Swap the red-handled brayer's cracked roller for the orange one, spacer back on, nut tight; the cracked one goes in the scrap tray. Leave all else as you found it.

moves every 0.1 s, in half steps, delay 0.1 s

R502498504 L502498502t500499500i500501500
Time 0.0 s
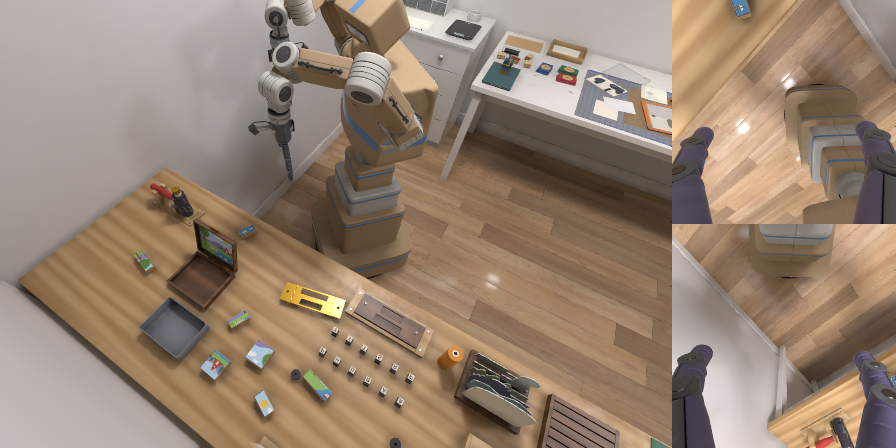C554 R460662509500600500530500404126t500426646i500574647e491601558 L465676438500600500470500595126t500575646i500426647e522603430

R503498512 L501500510500506500500t500488500i500512500
R503498525 L498502520500514500500
R501498542e485484549 L496504534500522500500t500489500i500511500
R501498561 L493508544500530500500t500493499i500510499
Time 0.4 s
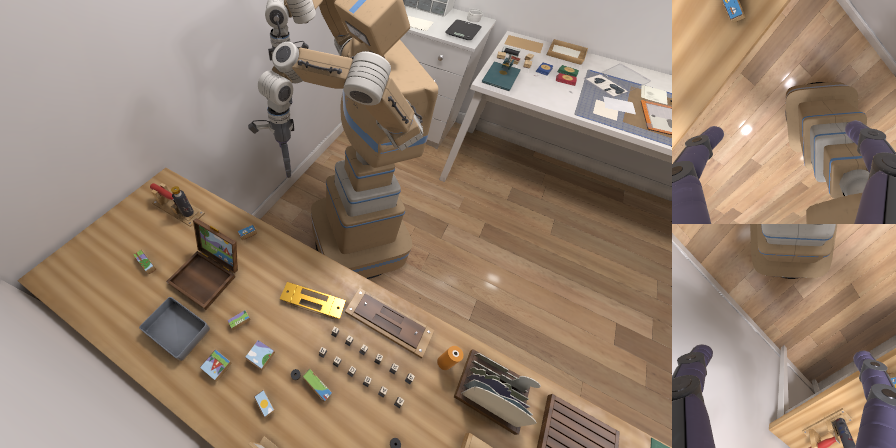C554 R460662513500600500530500404126t500426646i500574647e489599564 L465677441500600501480499598108t500563646i500438647e521603431

R504498569 L493510547500534500500t500494500i500511500
R504498571 L493510547500536500500t500495500i500511500
R502498571 L491510547500536500500t500494500i500512500
R502498569 L491510545500536500500t500493500i500512500
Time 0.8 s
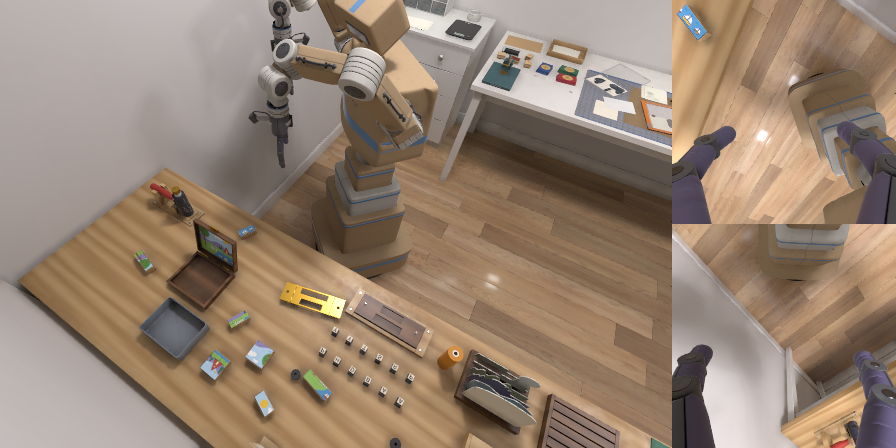C554 R460662526500600500530500404126t500426646i500574647e486596576 L463679450501600500502500600091t500557646i500448647e519604434

R504498559 L493510546500536502500t500492500i500512500
R503498545 L493510546500536502500t500492500i500512500
R503498527 L493510546500534500500t500492500i500512500
L491510545502536500500t500492500i500512500
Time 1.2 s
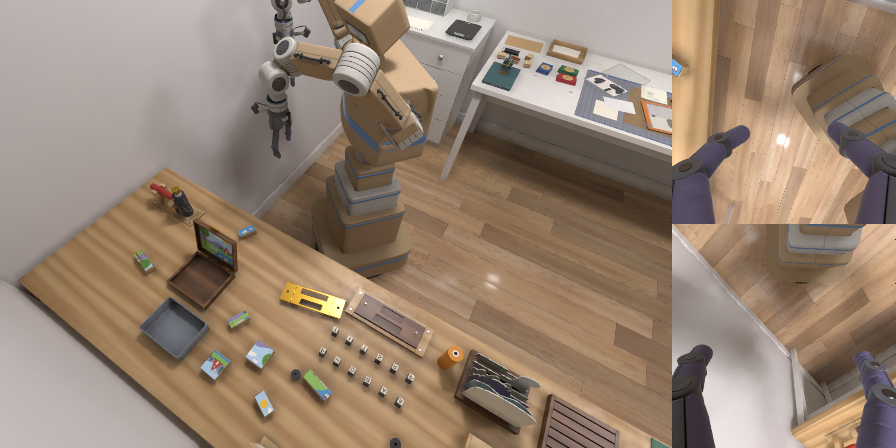C554 R460661538500600500530500404126t500426646i500574647e484595590 L460682461500600499532500595065t500546646i500464647e514604441

L491510543502536500500t500492500i500505500
L493510544500534500500t500490500i500505500
L493510546500534500500t500488500i500504500
L493510546500536500500t500489500
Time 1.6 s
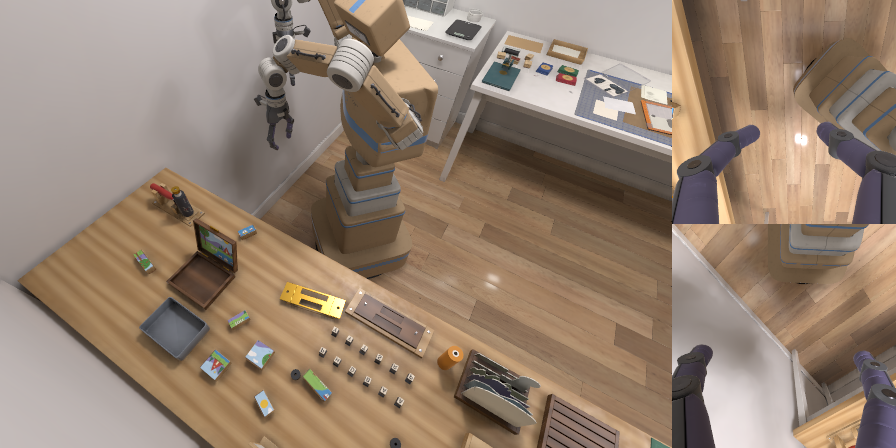C554 R460662538500600500530500404126t500426646i500574647e484595590 L458684469501600500553500584049t500537646i500470647e512605446

L494508540500532500500t500491498i500516496
L494506532502526502500t500496500i500501500
L498504520502516502500
hold
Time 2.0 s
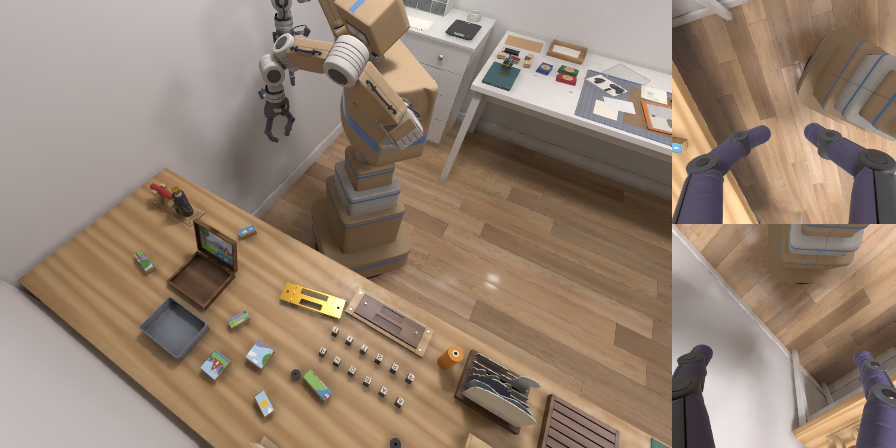C554 R460662538500600500530500404126t500426646i500574647e484595589 L456687478500600500571500570033t500527646i500477646e509606452

hold
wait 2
L504496500
R504496500
L504496498
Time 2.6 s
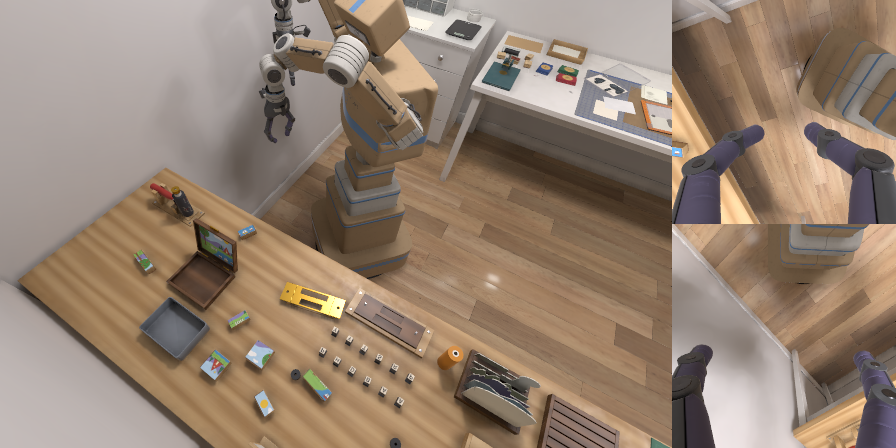C554 R460662538500600500530500404126t500426646i500574647e484595589 L457686478500600500571500570036t500527646i500474647e510606452

L504496498
R504498500
hold
hold
B503502499
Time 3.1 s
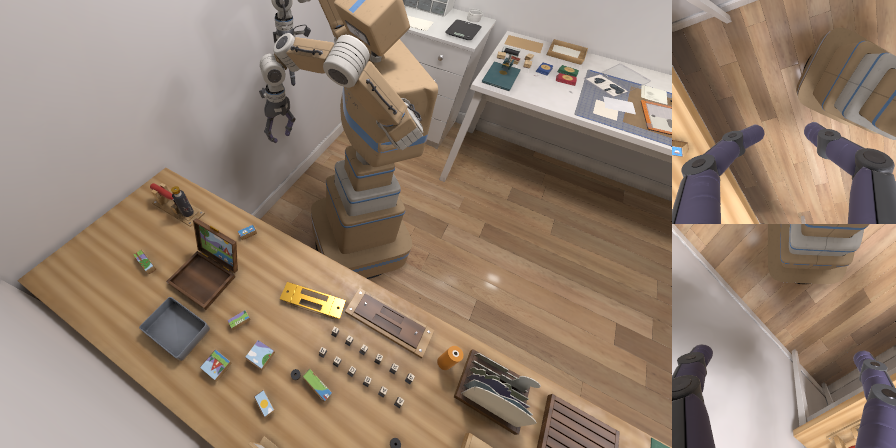C554 R460661538500600500530500404126t500426646i500574647e484595590 L457686478500600500571500570036t500527646i500474647e510606452

B508504498
B514507497
B519510496
B524512495
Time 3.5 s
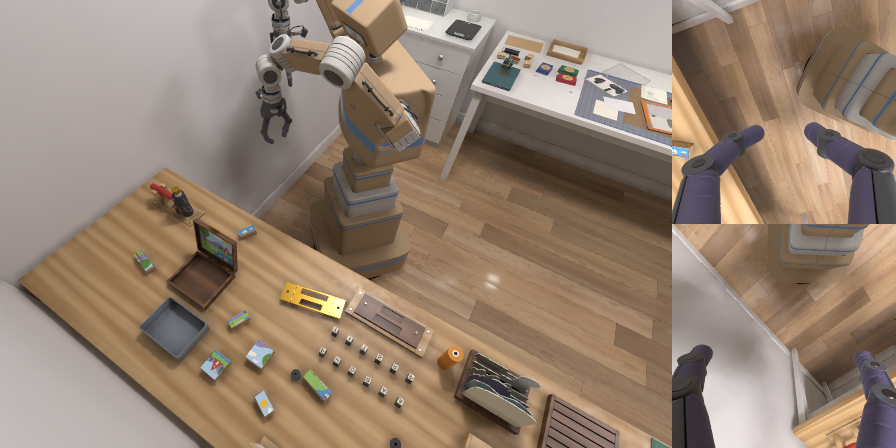C554 R457661535500600500529500404126t500426646i500574647e482595587 L453686475500600500572500570036t500527646i500474647e507606449

B529514494
B534517492
B537519491
B541521491
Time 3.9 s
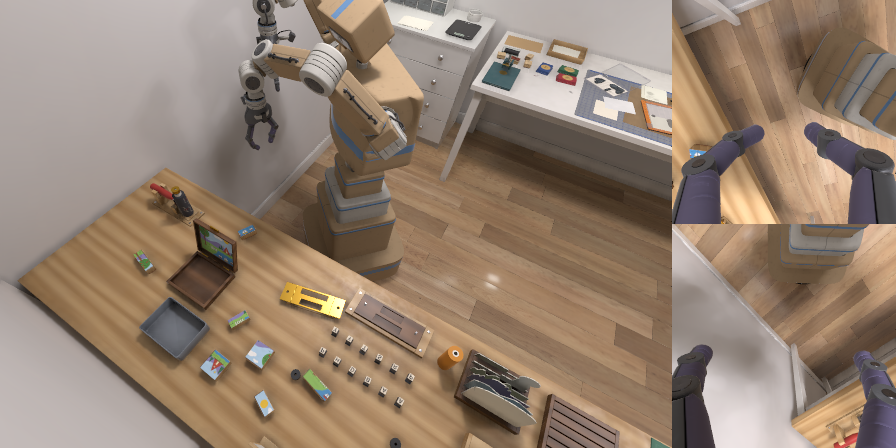C554 R446661527500600500527500404126t500426646i500574647e473595579 L441686467500600500573500568036t500527646i500474647e495606441

B543521491
B546523490
B547523490
B548524489
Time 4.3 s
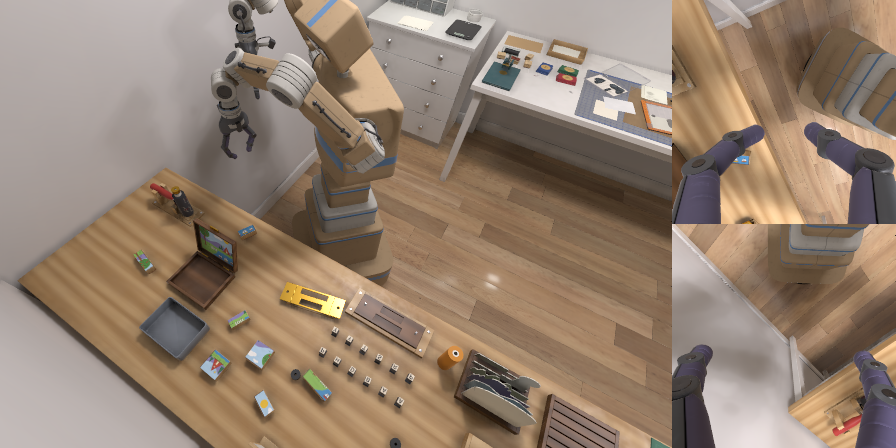C554 R431661515500600500524500403126t500426646i500574647e459595567 L424686455500600500575500566036t500527646i500474647e478606428

B547524489
B548524489
B546523490
B545522490
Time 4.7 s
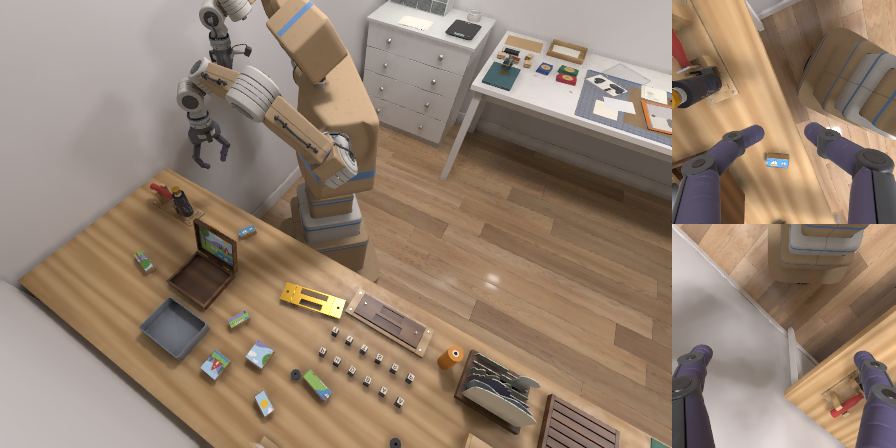C554 R414661502500600500521500402126t500426646i500574647e444595554 L405686443500600500577500563036t500527646i500474647e458606414

B542521491
B540520491
B535518492
B531516493
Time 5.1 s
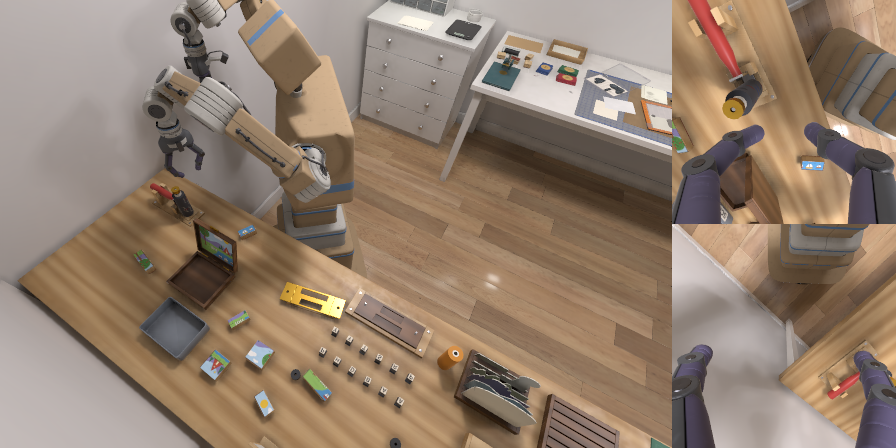C554 R398661492500600500518500402126t500426646i500574647e430595542 L388686433500600500579500561036t500527646i500474647e440606402

B528514494
B524511495
B518509496
B512507497
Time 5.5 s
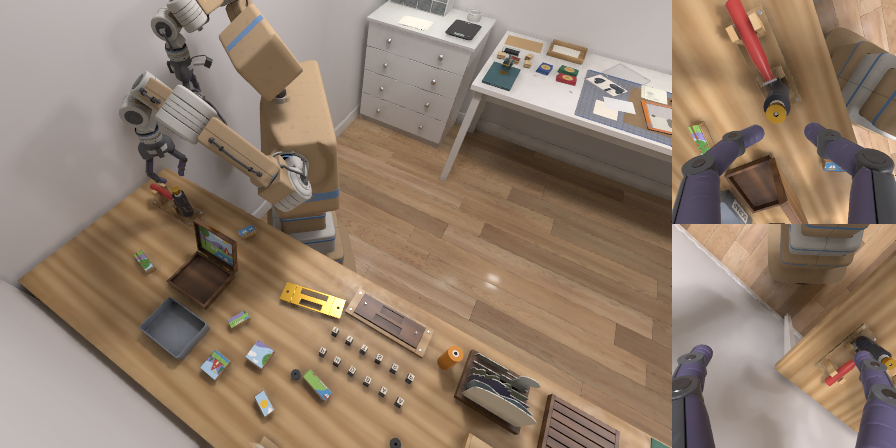C554 R388661486500600500517500401126t500426646i500574647e420595535 L377686427500600500580500560036t500527646i500474647e427605395

B507504498
hold
hold
hold
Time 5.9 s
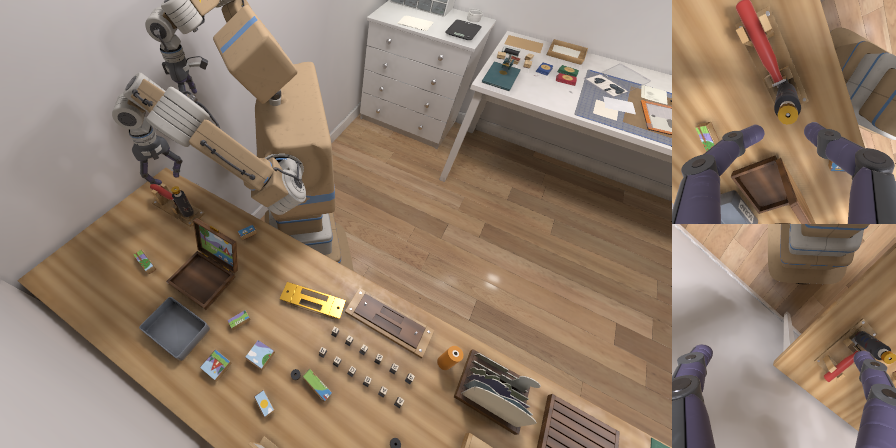C554 R387661485500600500516500401126t500426646i500574647e417595533 L375686426500600500580500560036t500527646i500474647e424605393

hold
hold
hold
hold
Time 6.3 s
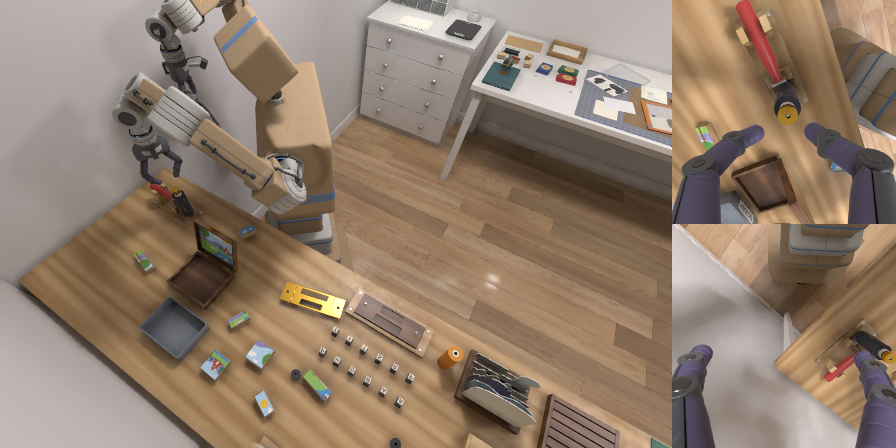C554 R386661485500600500516500401126t500426646i500574647e417595533 L375686426500600500580500560036t500527646i500474647e424606393

L504510500
L508524501
L508542499
L510552499
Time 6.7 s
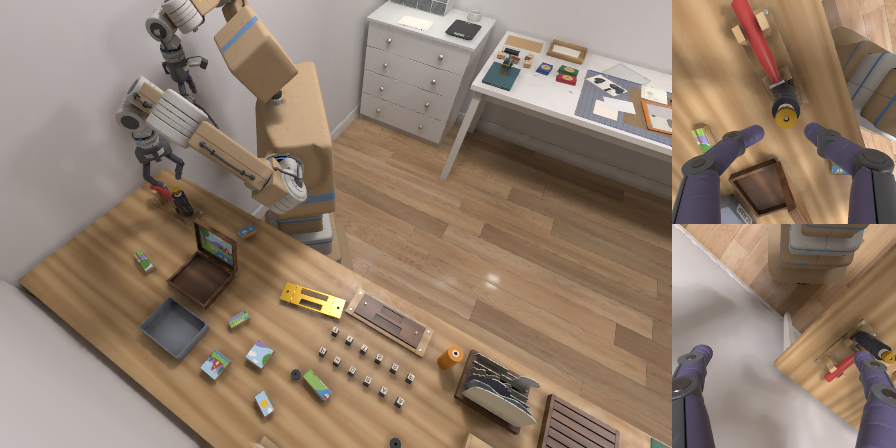C554 R387661485500600500516500401126t500426646i500574647e417595533 L376690426500600500580500560036t500527646i500474647e423607392

L508546499
L504530498t500494500i500506500
L502514500t500496499i500504499
Lt500487496i500519494
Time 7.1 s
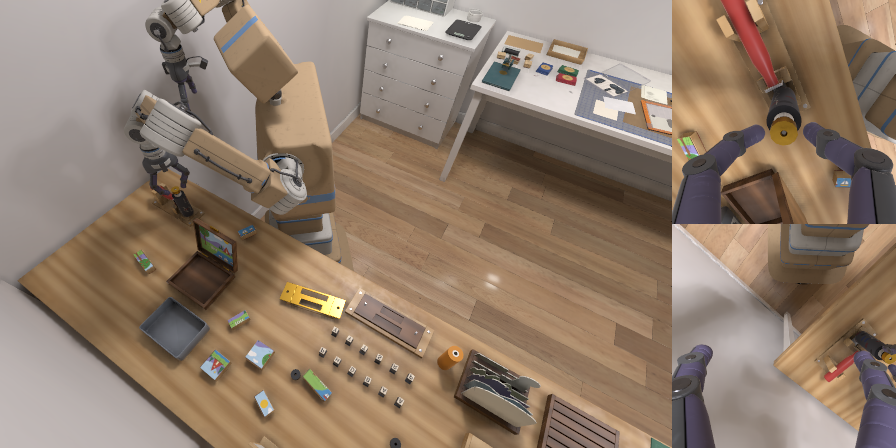C554 R387661485500600500516500401126t500426646i500574647e417595533 L376699426500600500580500560032t500524646i500476647e419610390

L502500500t500495500i500505500
Li500499501
Lt500494498i500510497
Lt500483492i500528486
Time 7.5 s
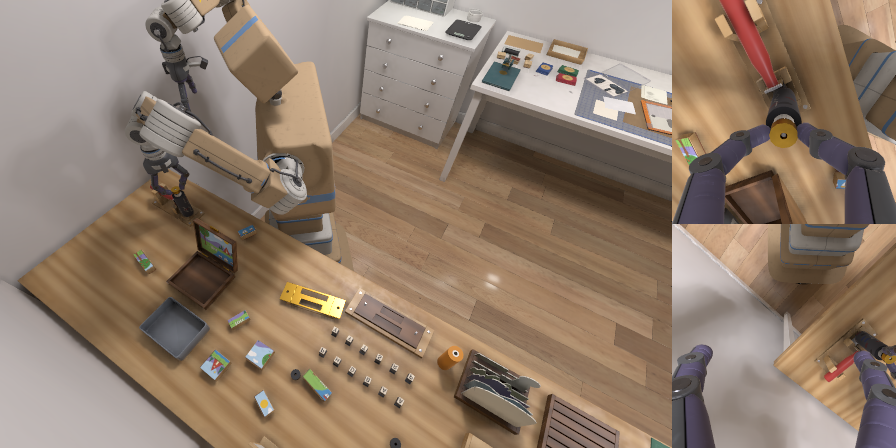C554 R387661485500600500516500401126t500426646i500574647e417595533 L376700426500600500580500560022t500519646i500480646e418611390

Lt500473485i500542474
L502496498500498500500i500540475
L504496500500492500500t500472485i500540475
L502496500500484500500
